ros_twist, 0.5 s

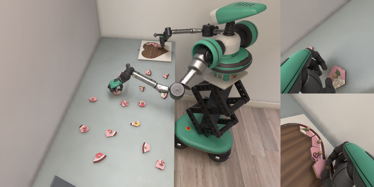R 617 51 865, 3 -3 -100, 88 -48 4, 1, tips 18 34 107, 19 57 108, 7 44 66, -10 42 59, -22 41 54. L 385 699 852, 1 -1 -100, -65 -76 0, 10, tips 17 -29 107, 18 -65 107, 7 -43 74, -10 -40 66, -22 -39 60. Base. Camera -607 1256 1942, 56 -44 -70, -61 -79 0

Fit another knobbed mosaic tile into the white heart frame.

right_twist: {linear: {x: 0.000, y: 0.000, z: 0.000}, angular: {x: 0.00, y: 0.00, z: 0.00}}
right_gripper: {position: 0.000}
right_thumb: {thumb_x: 0.000, thumb_y: 0.000, thumb_z: 0.000}
right_index: {index_x: 0.000, index_y: 0.000, index_z: 0.000}
right_middle: {middle_x: 0.000, middle_y: 0.000, middle_z: 0.000}
right_ring: {ring_x: 0.000, ring_y: 0.000, ring_z: 0.000}
right_little: {little_x: 0.000, little_y: 0.000, little_z: 0.000}
left_twist: {linear: {x: 0.002, y: -0.001, z: 0.001}, angular: {x: 0.00, y: 0.00, z: 0.00}}
left_gripper: {position: 0.010}
left_thumb: {thumb_x: 0.000, thumb_y: 0.000, thumb_z: 0.000}
left_index: {index_x: 0.000, index_y: 0.000, index_z: 0.000}
left_middle: {middle_x: 0.000, middle_y: 0.000, middle_z: 0.000}
left_ring: {ring_x: 0.000, ring_y: 0.000, ring_z: 0.000}
left_little: {little_x: 0.000, little_y: 0.000, little_z: 0.000}
cmd_vel: {linear: {x: 0.000, y: 0.000}, angular: {z: 0.000}}
